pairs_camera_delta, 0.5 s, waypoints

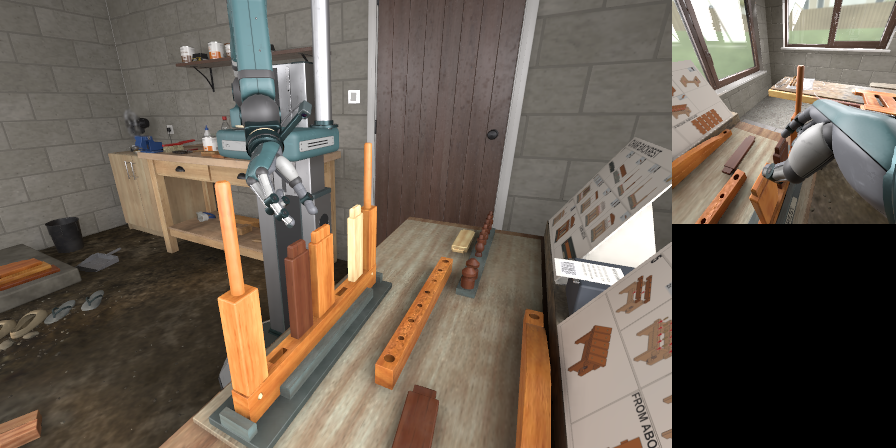R -57 -17 507, 61 79 -4, -44 29 -85, 33, tips 15 13 124, 15 80 126, 6 43 74. Base. Camera 1199, -2 -94 -34

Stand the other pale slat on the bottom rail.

position x=+120 y=-16 z=+77 rotation rx=+22.3 ry=-35.3 rz=+11.4 grip=+1 thumb thumb_x=+0 thumb_y=-1 thumb_z=+0 index index_x=+0 index_y=+0 index_z=+0 middle middle_x=+0 middle_y=+0 middle_z=+0 | base forward=+0 left=+0 turn_left=+0.0
